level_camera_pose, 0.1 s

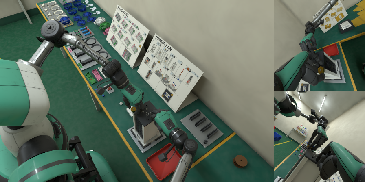R 41 744 425, -39 70 60, -39 -72 58, 0, tips 21 44 80, 17 47 124, 6 43 75, -10 40 66, -22 39 59. L -43 732 467, 0 100 0, -83 0 56, 28, tips 15 -25 124, 24 -67 125, 7 -69 126, -11 -43 56, -22 -42 51. Base. Camera 985, -3 79 61, 100 4 0
R510686356461570560461428558000t500500500i500500500m500500500r500500500l500500500 L489683367500600500417500556028t500500500i500500500m500500500r500500500l500500500 B500500500

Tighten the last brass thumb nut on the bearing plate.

R511687356461570560461429559000i501489495 L490683367500600500402501522028i500499500r500501504l501501501
